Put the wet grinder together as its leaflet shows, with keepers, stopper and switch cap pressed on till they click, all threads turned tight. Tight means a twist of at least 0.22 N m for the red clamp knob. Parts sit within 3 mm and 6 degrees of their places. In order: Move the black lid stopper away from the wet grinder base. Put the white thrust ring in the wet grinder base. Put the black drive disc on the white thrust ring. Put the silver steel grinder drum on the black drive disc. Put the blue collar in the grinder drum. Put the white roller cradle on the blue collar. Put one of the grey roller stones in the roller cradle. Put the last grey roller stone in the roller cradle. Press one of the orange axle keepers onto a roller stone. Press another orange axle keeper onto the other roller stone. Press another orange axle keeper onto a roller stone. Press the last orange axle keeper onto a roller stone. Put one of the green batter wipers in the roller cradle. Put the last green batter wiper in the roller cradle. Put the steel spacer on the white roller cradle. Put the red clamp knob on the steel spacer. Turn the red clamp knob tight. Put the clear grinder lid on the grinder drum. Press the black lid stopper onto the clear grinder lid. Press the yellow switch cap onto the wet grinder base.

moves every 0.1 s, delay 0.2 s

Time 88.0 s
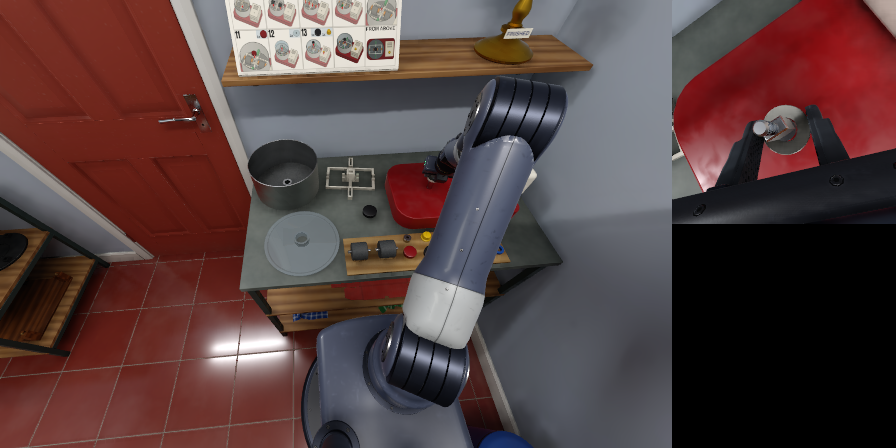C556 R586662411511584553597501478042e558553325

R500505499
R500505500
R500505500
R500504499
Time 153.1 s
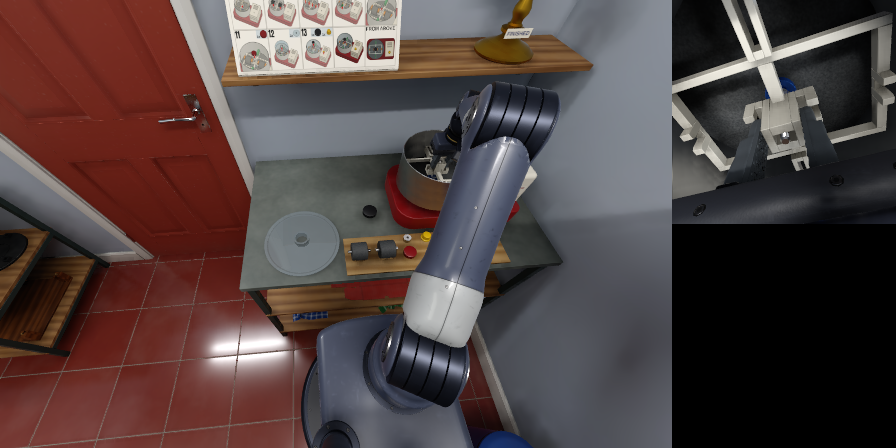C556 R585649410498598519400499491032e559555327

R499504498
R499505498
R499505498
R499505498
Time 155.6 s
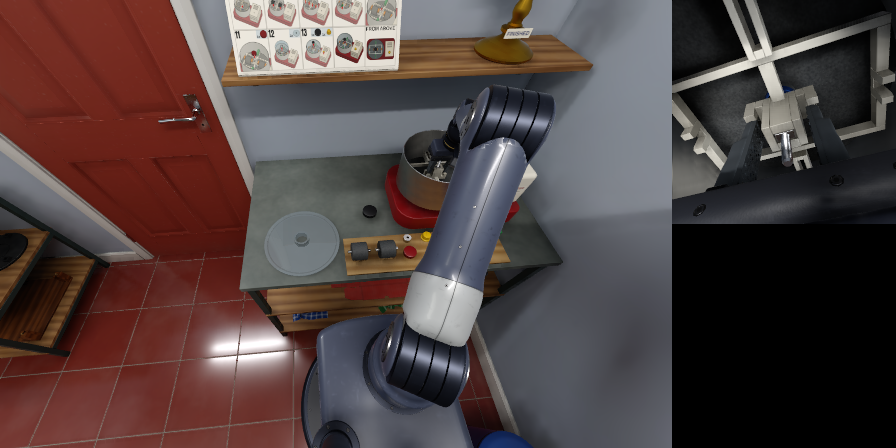C556 R585653410498598519400500492043e559557328

R499475498500501500534
R498476493500504501500
R496478489499506501500
R495483489499506501500
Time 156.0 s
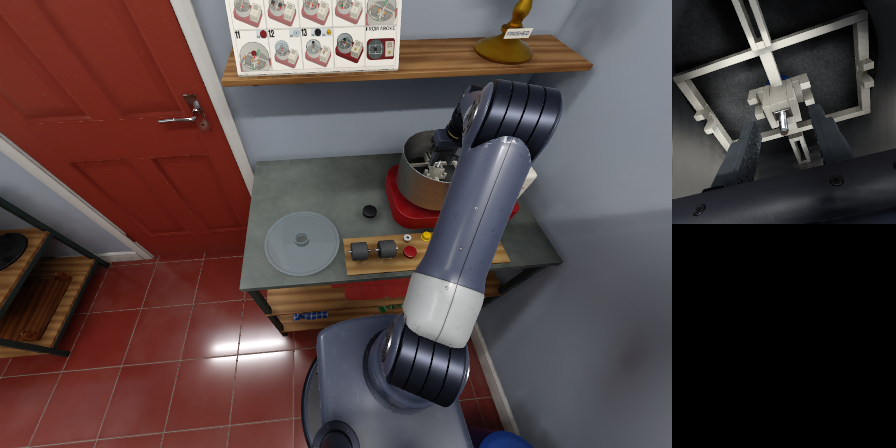C556 R584643408498598519400499494056e558552325

R494488489499507501500
R491486482498511502500
R486483474498514503500
R483482471498515502500
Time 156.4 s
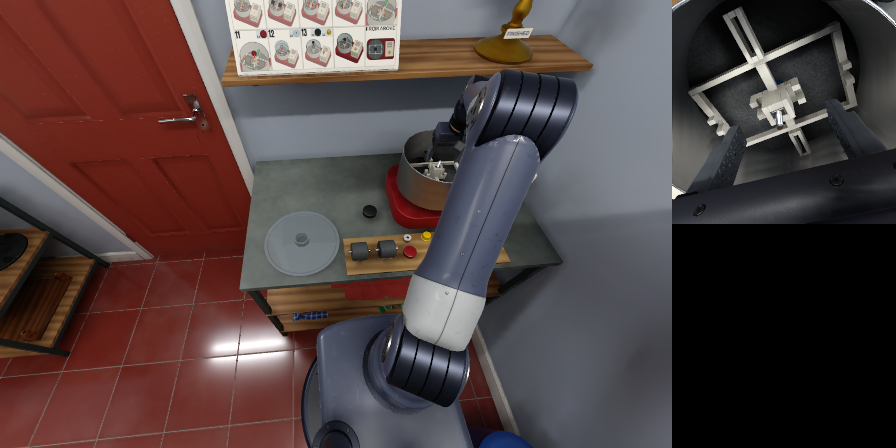C556 R581636403498599517400497507077e555547319

R483485472498514502500
R487489478498511502500
R490493483498509501500
R485496480498511501500
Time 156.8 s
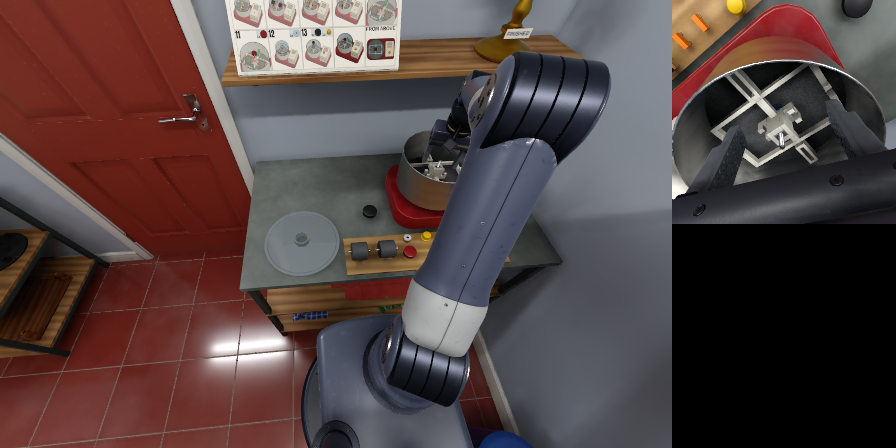C556 R574630391498599515404494529077e551539310

R477499474498515502500
R469504468497520503500
R463511465496524503500
R461517467496525502500
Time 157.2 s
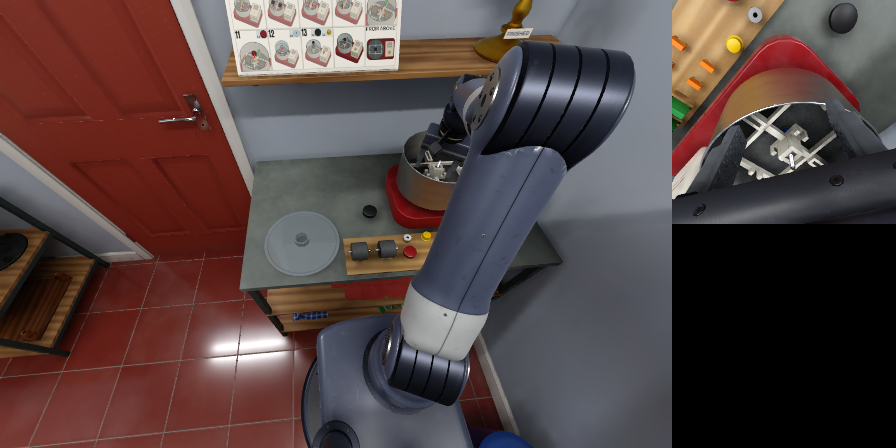C556 R565630381499599512413493549077e546534302

R461521469496524502500
R465521474497521502500
R469520478498519501500
R473519481498517501500
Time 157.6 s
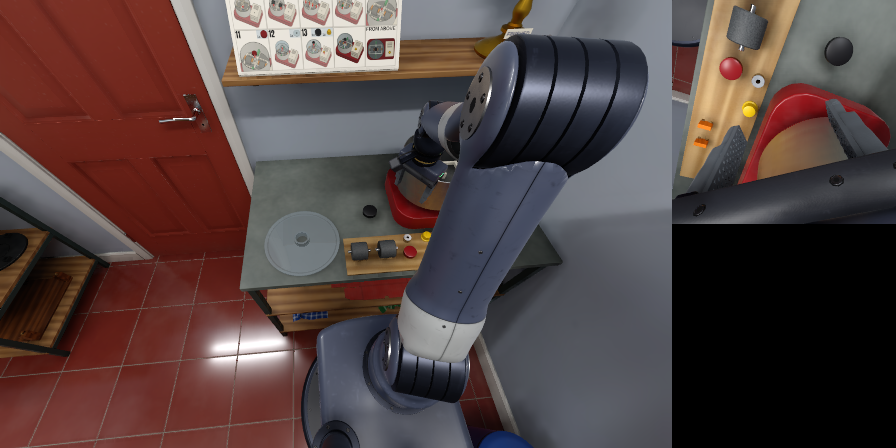C556 R548639368499600507436494577077e540531296

R474519482498515501500
R471523480497517501500
R467528477497519501500
R468531477498519500500
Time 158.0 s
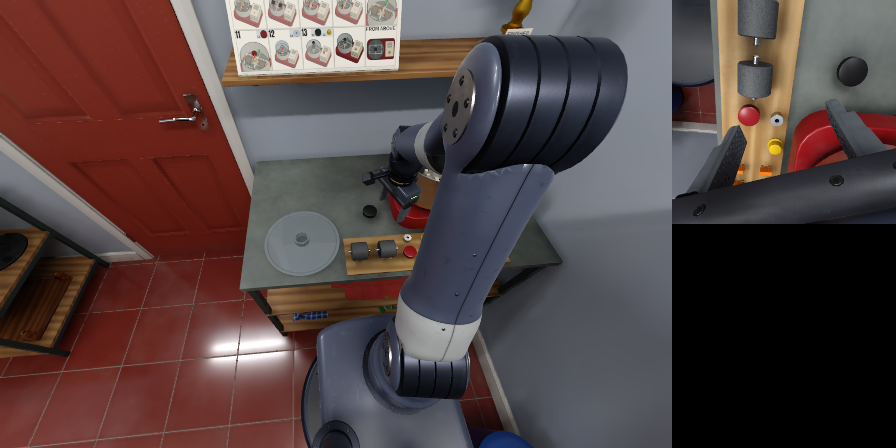C556 R536649359500600504459496591077e535531297

R470532479498518500500
R475533483498516501500
R481532487499512501500
R489525491499507500500
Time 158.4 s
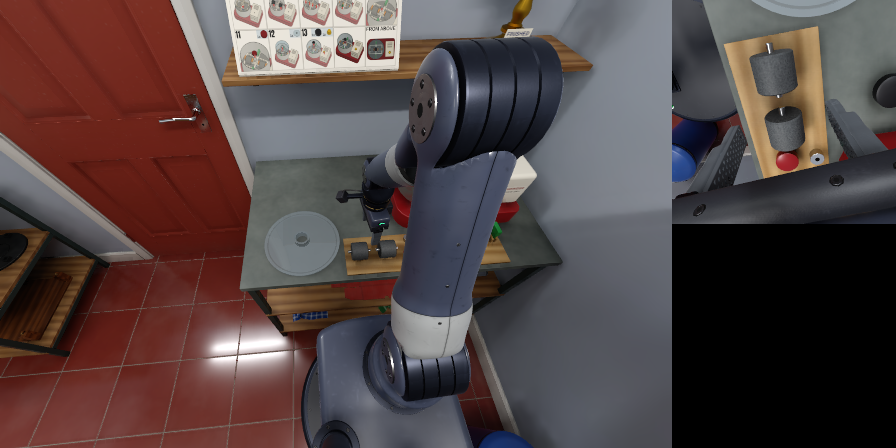C556 R523663350500600500485500599077e529534304

R495516496
R499507499
hold
hold
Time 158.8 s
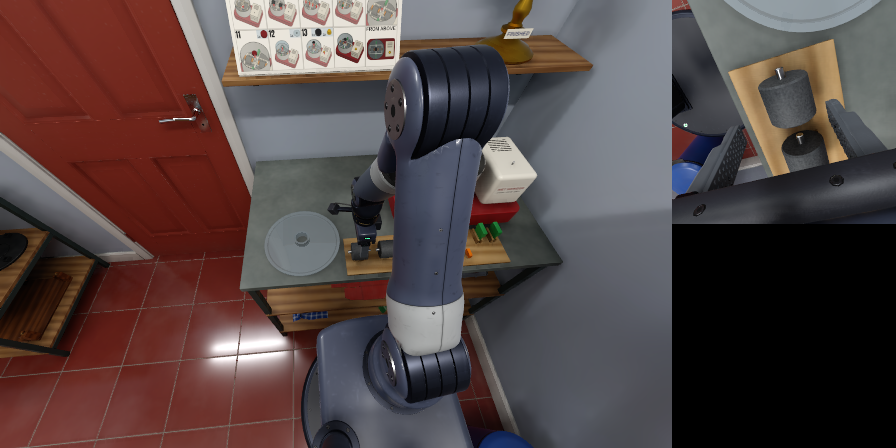C556 R519671348500600499491501600077e526538310

hold
hold
R501500500
R502500500
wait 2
R500500500
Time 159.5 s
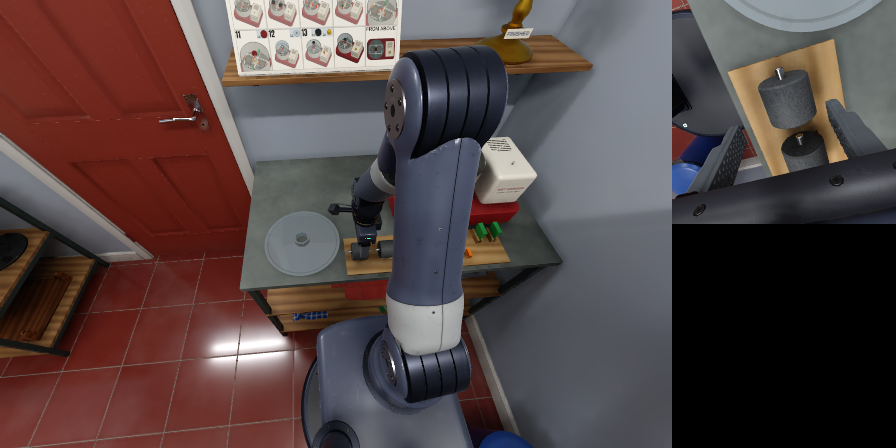C556 R520671348500600499491501600077e527538310

R500504500
R500510501
R500518501500501501500
R499524501
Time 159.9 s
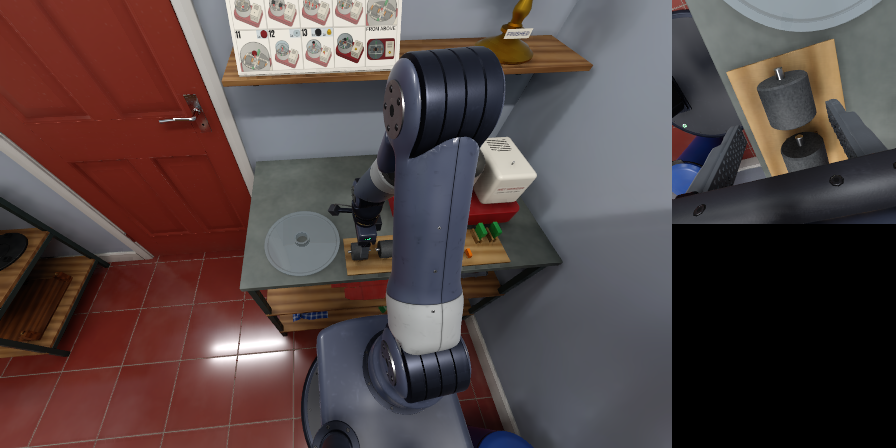C556 R519673349500600500491500600077e526539312

R499525502
R500522501501500500500
R500516500
R500511499
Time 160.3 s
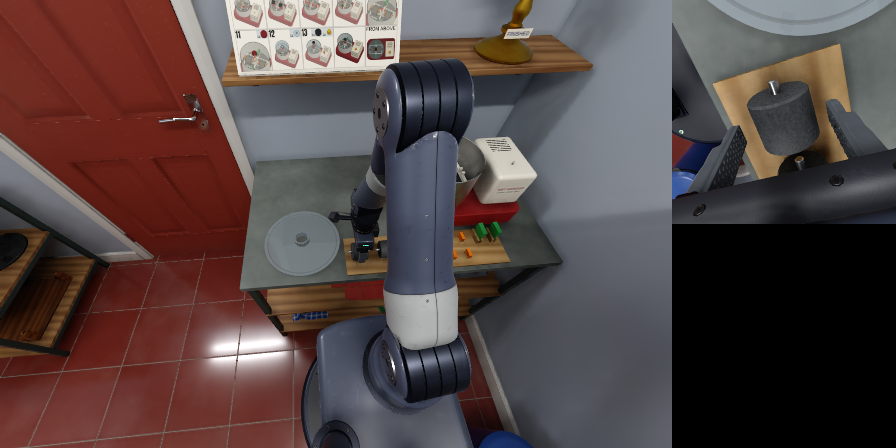C556 R519684349499600500492500600077e525546321

R500506499
hold
R501499499
R501499500500500500470
